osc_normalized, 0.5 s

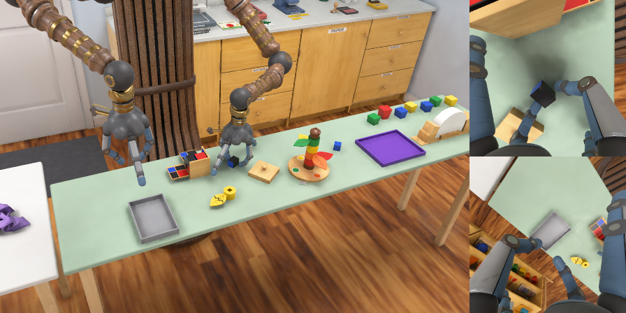R 747 -330 267, 0 0 -100, 1 100 0, 38, tips 0 -29 178, 143 0 160, 0 29 179, -146 0 158. L 592 111 18, 3 -5 -100, -87 -48 0, 43, tips 0 32 178, 141 0 162, 0 -31 179, -142 0 161. Base. Camera 1811 -499 1080, -71 35 -61, 42 91 4

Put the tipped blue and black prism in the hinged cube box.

[0.001, -0.004, -0.002, 0.000, 0.000, 0.000, 0.60, 0.000, 0.000, 0.000, 0.000, 0.000, 0.000, 0.000, 0.000, 0.000, 0.000, 0.000, 0.000, 0.034, -0.065, 0.076, 0.067, 0.036, 0.000, 0.59, 0.000, -0.004, -0.001, 0.021, 0.000, -0.010, 0.000, 0.009, 0.004, -0.011, 0.000, -0.006, 0.000, 0.000, 0.000]
